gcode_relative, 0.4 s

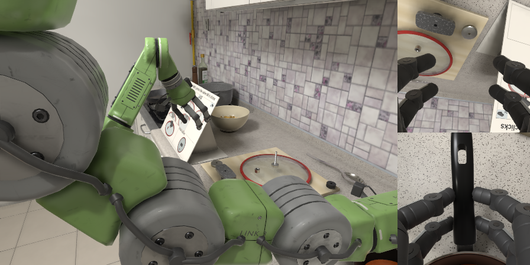R 577 -277 965, -10 63 -77, 99 16 0, 14, tips 18 -15 144, 18 15 145, -18 17 146, -18 -16 146. L 552 198 1134, 48 0 -88, 0 100 0, 60, tips 18 38 146, 18 -37 146, -18 -37 146, -18 38 146. Base. Camera 65 -438 1429, 57 72 -39, 78 -63 -3

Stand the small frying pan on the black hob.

T1 G91 G1 X0.2 Y-0.2 Z14.4 A0.0 B0.0 C0.0 S0.0
T2 G91 G1 X0.0 Y0.0 Z0.0 A0.0 B0.0 C0.0 S60.2
